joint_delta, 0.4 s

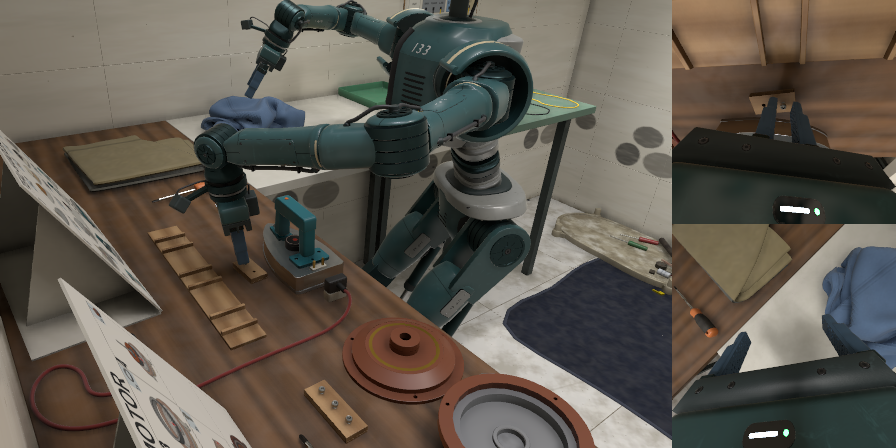R joints 100 75 -90 126 -106 81 57, 449 -313 181, 48 -4 -87, -9 -100 0, 100. L joints 89 47 -101 84 -84 85 43, 495 283 35, -14 -1 -99, 13 -99 0, 20. Torso joints 351. Base. Camera 494 1134 558, -17 -86 -48, -98 17 4

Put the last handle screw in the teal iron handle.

L489498497495494489498500 B500500500
